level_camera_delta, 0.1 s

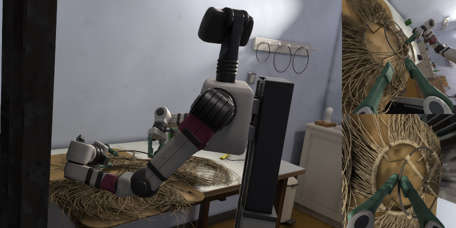R -28 496 1528, -12 78 -61, -78 -45 -43, 5. L -174 432 1242, 35 36 86, 36 -90 23, 28. Camera 1355, 2 19 98, 99 -11 0

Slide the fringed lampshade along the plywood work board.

R501499500500500500495 L500500500
